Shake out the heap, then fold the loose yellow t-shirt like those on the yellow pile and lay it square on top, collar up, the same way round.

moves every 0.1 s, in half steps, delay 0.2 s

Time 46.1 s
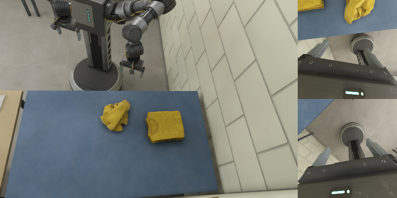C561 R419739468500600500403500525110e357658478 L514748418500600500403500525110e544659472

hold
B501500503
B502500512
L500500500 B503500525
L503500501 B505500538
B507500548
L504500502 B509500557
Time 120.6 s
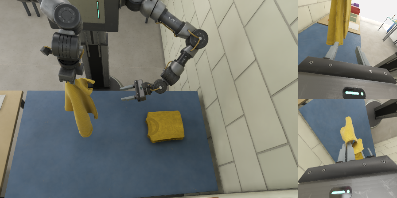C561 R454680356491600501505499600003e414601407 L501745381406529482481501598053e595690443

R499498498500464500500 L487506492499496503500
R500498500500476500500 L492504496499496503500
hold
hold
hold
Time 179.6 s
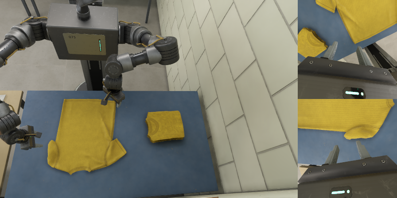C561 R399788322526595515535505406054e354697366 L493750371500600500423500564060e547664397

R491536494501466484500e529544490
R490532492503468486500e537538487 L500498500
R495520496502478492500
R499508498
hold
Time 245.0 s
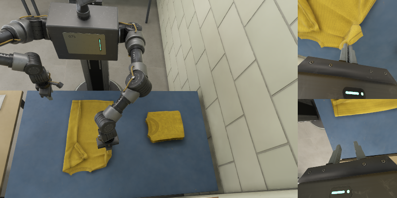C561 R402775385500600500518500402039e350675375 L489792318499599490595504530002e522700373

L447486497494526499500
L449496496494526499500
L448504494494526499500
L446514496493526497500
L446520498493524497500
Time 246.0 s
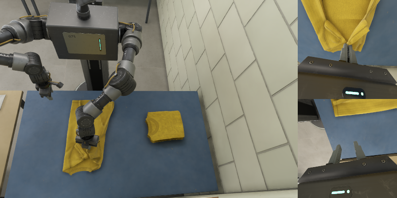C561 R402775385500600500518500402039e350675375 L461794317496598481598500482002e503699373

L463530499496518498500e474540498
L464530498496516498500e471538500
L466532499496514498500e468532503
L468534500496514498500e472534502
L470534499496514498500e473538504
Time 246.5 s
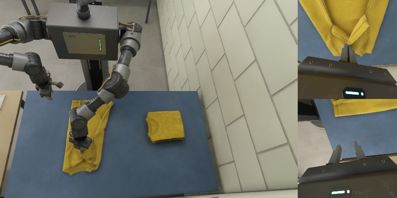C561 R402775385500600500518500402039e350674374 L451801316494597478594498466002e495708373

L473540499496514498500e473540504
L477536499496514498500e477532506
L486520500e489518505
hold
L500500500
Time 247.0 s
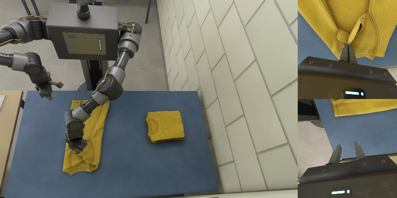C561 R402775385500600500518500402039e350675375 L444810316493597476589495455002e488717374

hold
hold
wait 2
Le503514498
Le510526500
Le509536499
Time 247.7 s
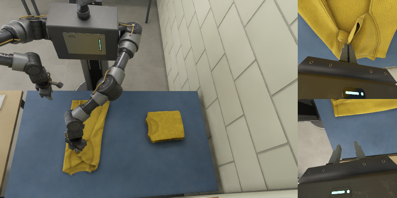C561 R402775385500600500518500402039e350675375 L444811316493597476589495455002e488718374

Le508536502
Le507536503
Le505534504
Le503536505
Le503534505
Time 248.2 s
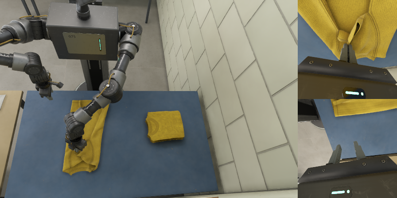C561 R402775385500600500518500402039e350675375 L444811316493597476589495455002e490726374

Le503532505
Le502530506
Le500532507
Le503532508
Le500532507
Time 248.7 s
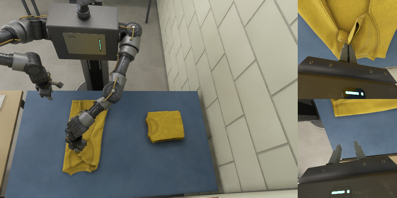C561 R402775385500600500518500402039e350675375 L444811316493597476589495455002e490734376

Le503530508
Le501532509
Le502534511
Le499538513
Le499536513
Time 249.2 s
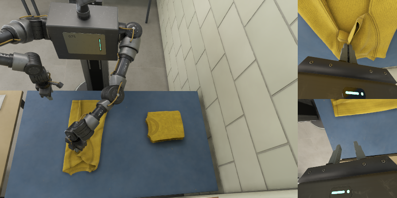C561 R402775385500600500518500402039e350675375 L444811316493597476589495455002e491742378

Le499540516
Le494538516
L497504499499498496500
L494506499500496493500
L492506498500494493500
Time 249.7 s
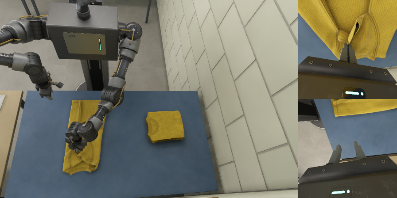C561 R402775385500600500518500402039e350675375 L444811316493597476589495455002e490751381

L489506498500494493500
L489506498500494493500
L491506497500494493500
L492506498501492494500
L492504498501494494500
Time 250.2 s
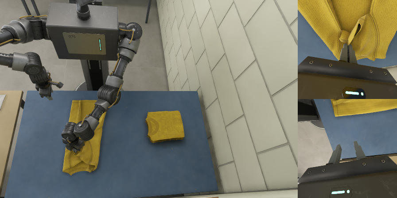C561 R402775385500600500518500402039e350675375 L442812316500597476591489459002e485749382

L496502498499496496500
hold
hold
hold
hold
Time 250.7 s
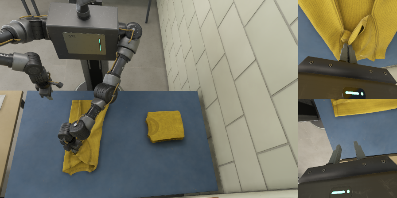C561 R402775385500600500518500402039e350675375 L441813315505597476592486463002e481746382

hold
L498500501500500500510
L497500502501500502512
L494500502499500503500
L496500501499502503507
L497500502
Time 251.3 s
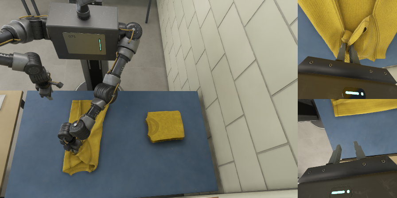C561 R402775385500600500518500402039e350675375 L440813316505597476592486463013e481747382

L496498501499500503507
L496498501499500503500
hold
L497498499
hold
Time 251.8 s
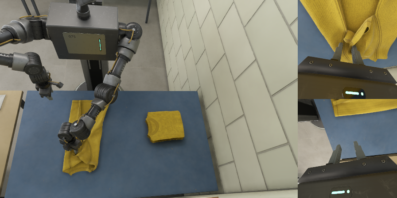C561 R402775385500600500518500402039e350675375 L439813316503597476592488463028e482747382

L498492501499498503500
L502486503501496504503
L506478505502496506500
L508470509503496505504e511502498
L512462511503496505500
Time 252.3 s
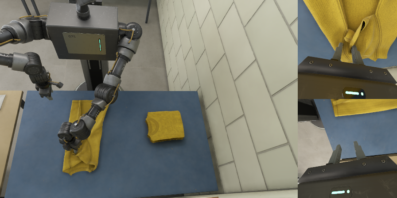C561 R402775385500600500518500402039e350675375 L439812316501597476593490464028e482747382

L513456513503496505500
L510468508e509478489
Le505466487
L501500502e503458486
Le501458487
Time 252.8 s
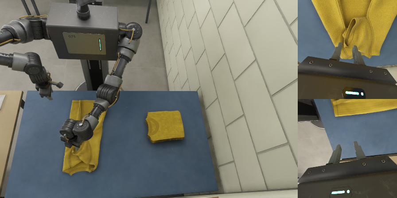C561 R402775385500600500518500402039e350675375 L441804318498598478594495466032e485746381

Le498462489
Le499466491
Le495468493
Le495464493
Le498466494
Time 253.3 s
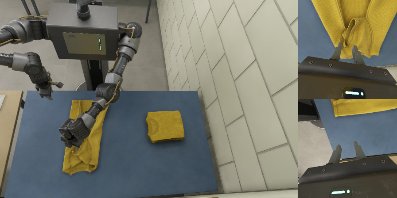C561 R402775385500600500518500402039e350675375 L441803318498598478594494466032e484737378

Le499474496
Le499470496
Le497458495
Le497452495
Le499452496
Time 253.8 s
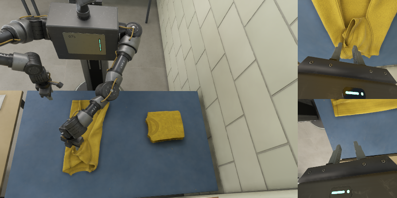C561 R402775385500600500518500402039e350675375 L441803318498598478594494466032e484733377

Le502464496
Le502472499
Le499472498
Le499468498
Le496468498
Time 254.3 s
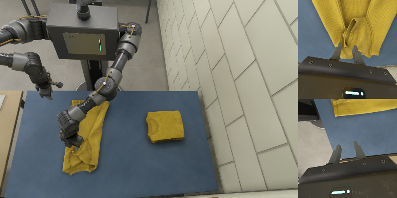C561 R402775385500600500518500402039e350675375 L441803319498598478594494466032e483723376

L502490503e505464497
L511468509499498503500e532452493
L518456512501498504500e548456489
L513464508
hold
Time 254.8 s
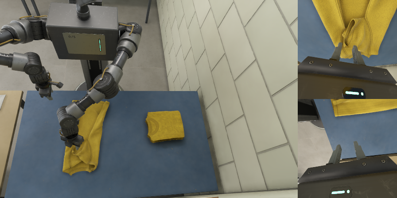C561 R401775385500600500518500402039e350675375 L442801319498598478594495467032e485714375

hold
hold
hold
hold
L519494535503494501503
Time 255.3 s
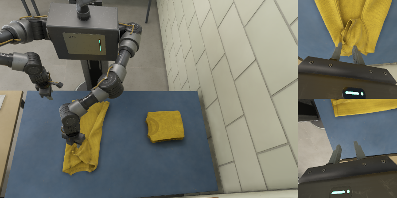C561 R401775385500600500518500402039e350675375 L443796320496598479594496467032e490710374

L537488569506488501504
L549484585507486503500
L547486587507486503500e581478495
L542488583507486503500e568472500
L539492582507486500500e556468503
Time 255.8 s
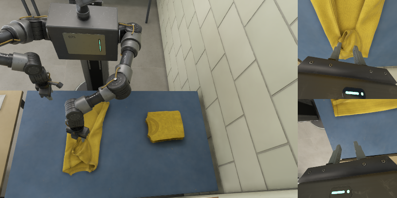C561 R401775385500600500518500402039e349675375 L448795329497598481596497472036e502708372

L538496581508486502500e549476505
L537496579508486502504e549484505
L536498577508486502500
L532498575507486500500
L530502572507488500500e526480506
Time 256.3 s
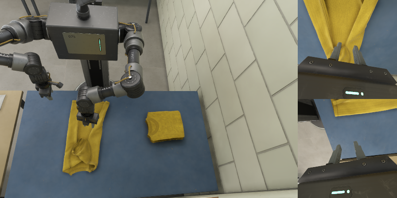C561 R401775385500600500518500402039e350675375 L460793351497599486599501485039e517701373

L526502570507490500500e519476506
L526506570507492500500e518488505
L525510568506492498500e516502501
L526514567506492498503e513508501
L524516564506492498500
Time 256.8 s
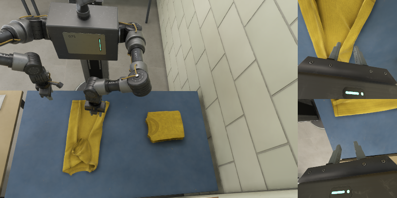C561 R402775385500600500518500402039e350675375 L467793370498600491600502495040e523698374

L521518563507492500500
L520520561507490500500
L519522560504490499500
L518526558504492499500
L514528556506494498500
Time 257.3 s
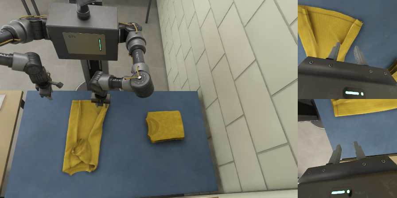C561 R402775385500600500518500402039e350675375 L473798386499600496600501502043e526702374

L511528551506492498500
L507518532
L502506513
hold
L500500500
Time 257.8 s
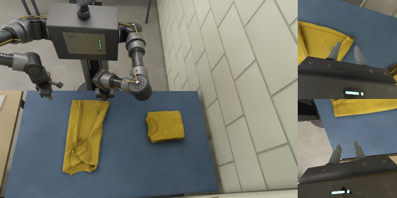C561 R402775385500600500518500402039e350675375 L477804398500600500600500509043e525709373

hold
L500506500500504500503
L501518502500512500500
L501526502500516500500
L503528501500518500500
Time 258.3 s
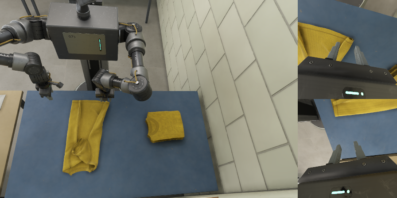C561 R402775385500600500518500402039e350675375 L477805399500600500600500507046e525709373

L503528501500518500500
L503530501500518500500
L501530502500518500500e499520498
L501530502500520500500e497520499
L503522501500516500495e501520502
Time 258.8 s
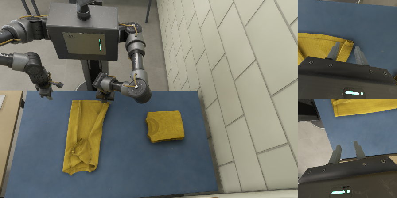C561 R402775385500600500518500402039e350675375 L477812399500600500600500491046e525716373

Le506514501
L504500499498500501489
L504498499
L504498499500500500492
L504498499
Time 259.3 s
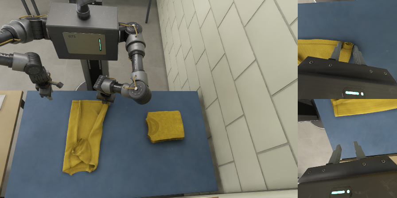C561 R402775385500600500518500402039e350674374 L478816399500600500599500483035e526720373

L504496499500500500495
L506496498
L506496498500500500493
hold
L503496501500500500494
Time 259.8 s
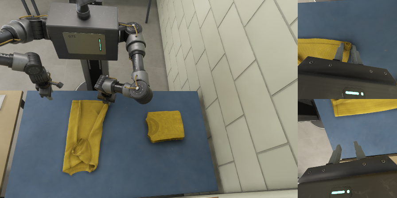C561 R402775385500600500518500402039e350675374 L479815399500600500599500483022e527719373

L504496499
L504496499500500500497
L504498499
L504498499
hold
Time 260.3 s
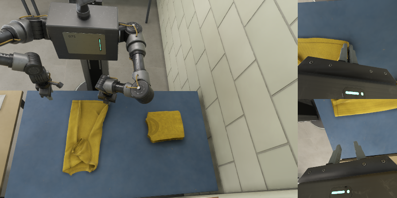C561 R402775385500600500518500402039e350675374 L480814398500600500599500483004e529718373

hold
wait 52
L495492503501496497500
L490484507500494493500
L487480506500492490500
L485482506499492488500
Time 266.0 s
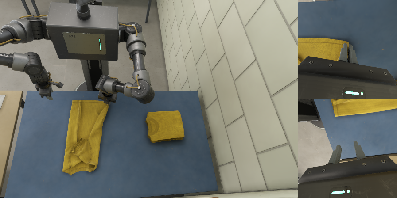C561 R402775385500600500518500402039e350675374 L481814398500600500599500483004e528718373

L483486504500492490500e443472495
L482492505502492489500e443474495
L481494504501492487500e431472499
L478496503501492484500e430478500
L477498501500490483500e431486501
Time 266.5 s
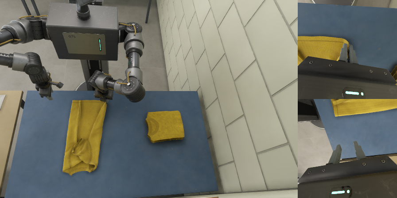C561 R402775385500600500518500402039e350675375 L477810400509600501599491491004e515711372

L475500503500490483500e428492505
L476498500499490484500e434492506
L477498499499490484500e442502508
L478500500500492486500e450506508
L478502500500494486500e450504508
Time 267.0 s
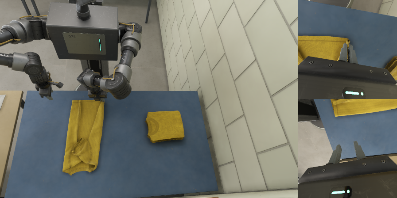C561 R402775385500600500518500402039e350675375 L471809400523597502597477499004e497708373

L480504499499496488500
L483508500499496488500
L484512499499496488500
L484514499498496487500
L483516500498496487500
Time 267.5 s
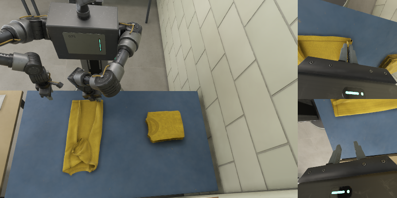C561 R402775385500600500518500402039e350675375 L466810400533594503594466504004e485710375

L486516500499496488500
L491512501
L497504499501498497500
hold
hold
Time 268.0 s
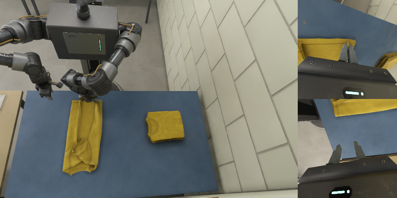C561 R401775385500600500518500402039e350675375 L462814400543590504590456508004e475714378

hold
L498500501498500504504
L497498499498500508509
L496498501500500510500
L494498499500500510514
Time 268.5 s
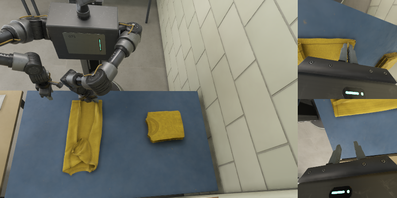C561 R402775385500600500518500402039e350675375 L462814400543590504590457508004e475714378

L494500499500500510500
L494500499500500510506
L493500500500500510500
L492500498498500511500
L492500498500500510500
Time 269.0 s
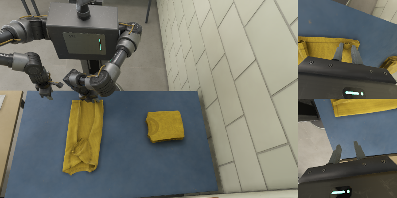C561 R402775385500600500518500402039e350675375 L460814400535594504593465508026e480713377

L492502496500500510500
L488502496500500510500
L485502496498500511500
L481502496498500511500
L478500496498500511500
